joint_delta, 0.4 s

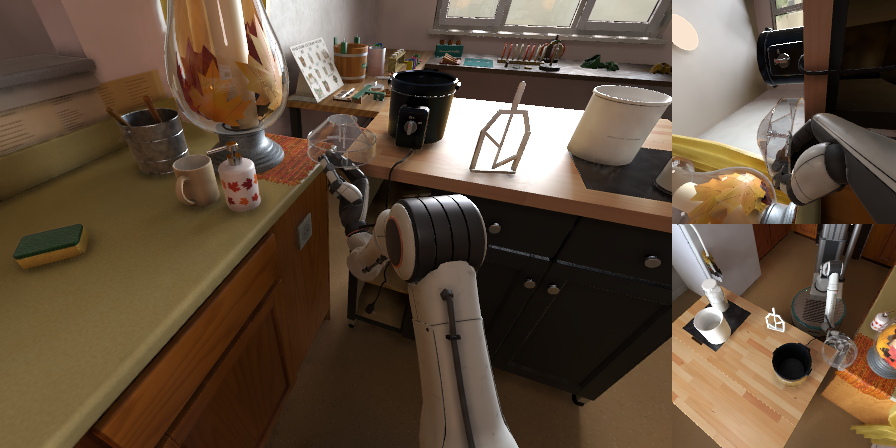R joints -8 39 104 139 104 -89, 783 178 946, 33 68 66, 90 -45 0, 0, tips 20 53 176, 33 73 177, 10 72 177, -14 61 79, -31 60 72. Torso joints 234. Base. Head 0 38. Camera 28 157 1314, 79 0 -62, 0 -100 0

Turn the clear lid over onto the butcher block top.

R502518491492509494500t501539482i496482492m498487493r500500500l501500500 B500500500
